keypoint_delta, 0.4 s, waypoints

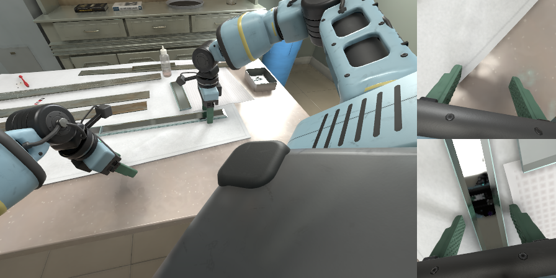R -4 441 557, 0 100 0, -23 0 97, 67. L -226 412 307, 27 91 30, 75 -1 -66, 72. Camera 458, 0 72 70, 100 0 0

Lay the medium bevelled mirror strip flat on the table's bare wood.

R500505500498499505500499496 L500500500
